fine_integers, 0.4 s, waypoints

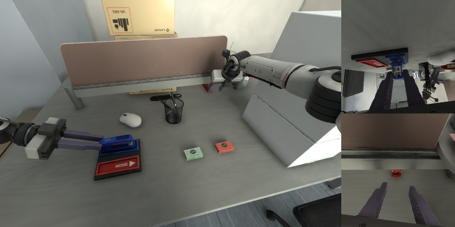R 787 -305 56, 58 -2 -81, -4 -100 0, 52. L 459 220 62, 6 -92 -39, 100 8 -3, 25. Base. Head -5 41. Camera 154 -7 450, 75 -6 -66, -8 -100 0
78703,-30536,5573,29788,-548,9621,5219,45879,22003,6210,14241,15613,-9694,2461,0,0,0,-789,7219

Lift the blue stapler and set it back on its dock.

78699,-30532,5584,29790,-550,9621,5219,45878,21772,5155,14161,15545,-9759,1470,-2,2,2,-785,7217
